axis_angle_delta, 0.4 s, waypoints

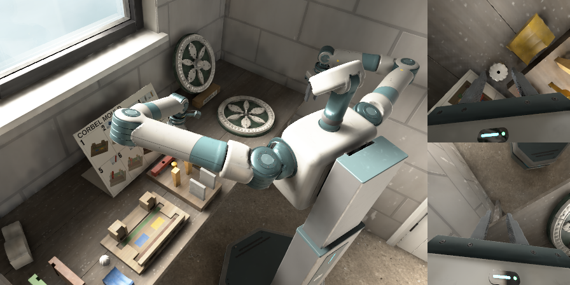R 485 -483 88, 0 0 -100, 30 96 0, 41. L 544 281 31, 0 0 -100, -97 24 0, 68. Base. Camera -373 756 1116, 57 -42 -71, -53 -84 7

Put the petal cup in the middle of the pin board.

right position: 0.0 0.0 0.0
left position: 0.0 0.0 -1.4; rotation: -0.42 -0.90 -0.11 0.2
base: 0.0 0.0 0.0
